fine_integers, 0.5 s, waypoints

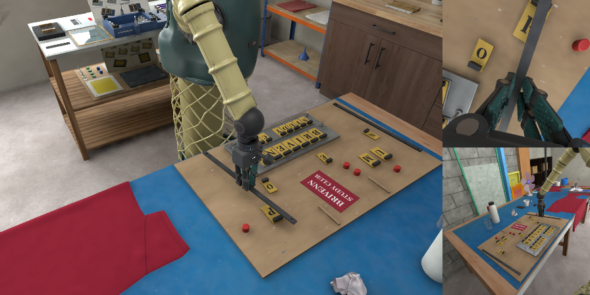R 613 -580 71, 0 0 -100, -15 -99 0, 16. Base. Camera 1056 -1213 845, -50 58 -64, 76 65 0
61253,-57968,7146,-31319,2333,-73,1564,0,0,0

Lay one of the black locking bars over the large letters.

59831,-46563,7984,-30823,-5818,22,0,2,2,0
